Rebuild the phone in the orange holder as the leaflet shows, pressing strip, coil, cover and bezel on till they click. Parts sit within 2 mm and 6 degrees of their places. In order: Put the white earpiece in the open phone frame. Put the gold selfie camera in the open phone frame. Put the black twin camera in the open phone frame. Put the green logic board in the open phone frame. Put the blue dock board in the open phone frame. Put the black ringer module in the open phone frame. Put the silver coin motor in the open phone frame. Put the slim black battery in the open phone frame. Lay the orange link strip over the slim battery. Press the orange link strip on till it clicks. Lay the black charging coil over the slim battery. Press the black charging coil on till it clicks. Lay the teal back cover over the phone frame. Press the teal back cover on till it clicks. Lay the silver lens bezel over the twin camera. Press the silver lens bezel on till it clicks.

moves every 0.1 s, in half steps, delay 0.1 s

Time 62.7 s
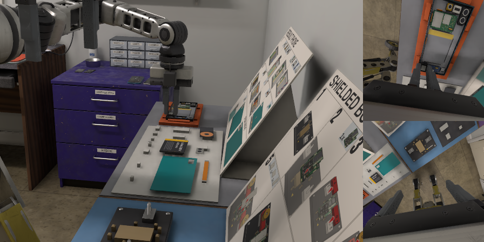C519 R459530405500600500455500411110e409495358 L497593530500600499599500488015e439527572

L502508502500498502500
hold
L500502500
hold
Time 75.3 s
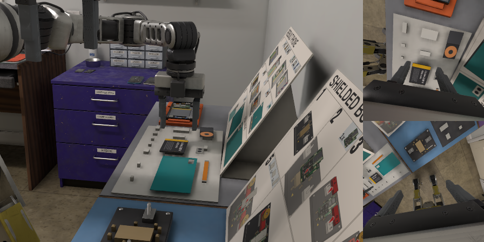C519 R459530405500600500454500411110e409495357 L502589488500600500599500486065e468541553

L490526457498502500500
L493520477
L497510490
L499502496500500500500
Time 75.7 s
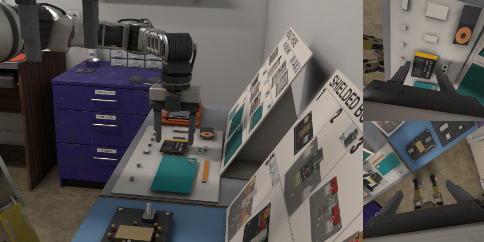C519 R459530405500600500455500411110e409495358 L500594479500600500599500485065e473545547

hold
hold
L500500502
hold
hold
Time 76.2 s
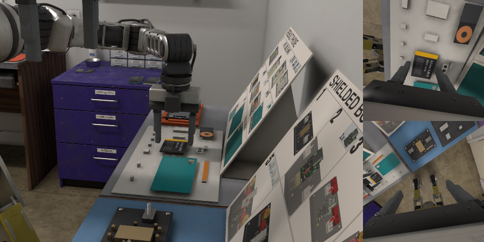C519 R459530405500600500455500411110e409495358 L500594479500600500599500485065e474545546

hold
L500508500
L502514498
hold
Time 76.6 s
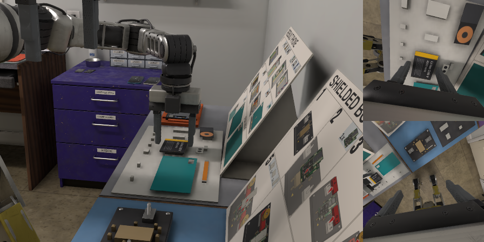C519 R459530405500600500455500411110e409495357 L500595479500600500599500485065e473545547

L500504500
hold
hold
L500500500500500500460
L500500500500500500460
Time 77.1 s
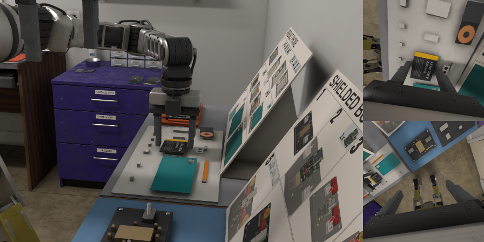C519 R459530405500600500455500411110e409495357 L500596479500600500599499485065e473545546

L500498500500500500460
L500498500500500500490
L500500500500500500490
L500500500500500500490
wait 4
L500486502
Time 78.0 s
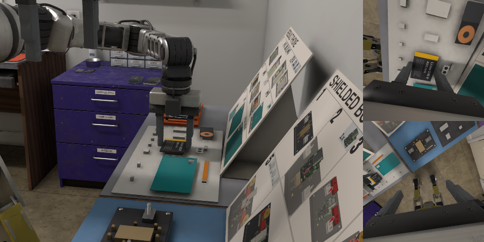C519 R459530405500600500455500411110e409495357 L500596479500600500599500485055e473545546

L499472508
L502466540
L505470576500498500500
L507480594
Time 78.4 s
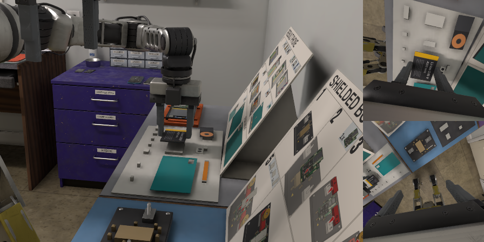C519 R459530405500600500455500411110e409495357 L500590485501600500599499485055e472543549

L505492596
L506500598
L508500598500498500500
L508500598
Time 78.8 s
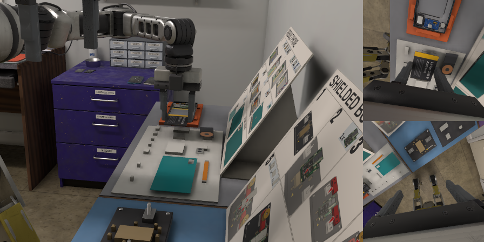C519 R459530405500600500455500411110e409495357 L501589507500600499599499486055e458536562

L507502596502498500500
L505502596
L505502596e451482523
L506508588500498500500
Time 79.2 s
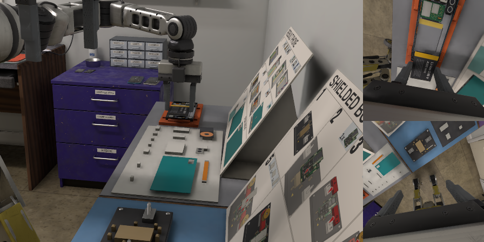C519 R459530405500600500455500411110e409495357 L502589528500600500599500487055e446529570

L506518574
L503522548
L502516526
L501508510
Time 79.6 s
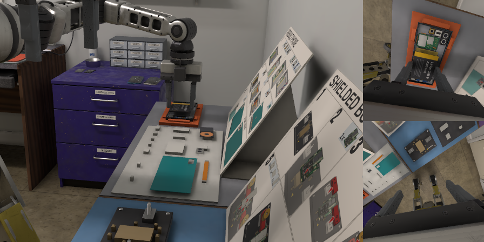C519 R459530405500600500455500411110e409495357 L503593541500600500599500488055e439527572

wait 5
L500500500
hold
hold
L500504500
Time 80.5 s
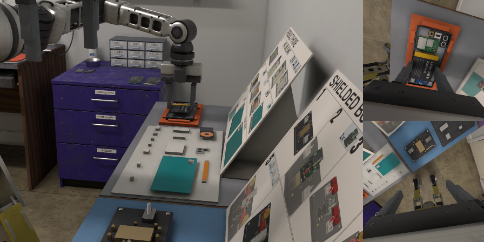C519 R459530405500600500455500411110e409495357 L503593542500600500599500488055e438527572

L500508502
L500506502
L500502500
hold
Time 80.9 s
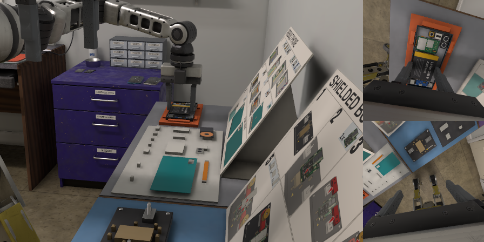C519 R459530405500600500455500411110e409495357 L503594542500600500599500488055e439527572

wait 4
L500500500498500502514
L500500500498500502506
L500500500500500500500
hold
